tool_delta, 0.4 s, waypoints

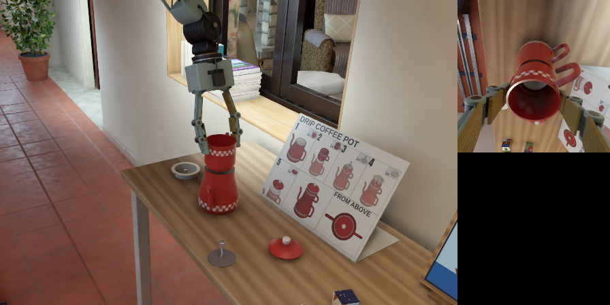R -2 558 1236, 19 94 -29, 85 -1 52, 94. Camera 774, 2 43 90, 100 -4 0

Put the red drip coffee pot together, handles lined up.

R502500507501500500491
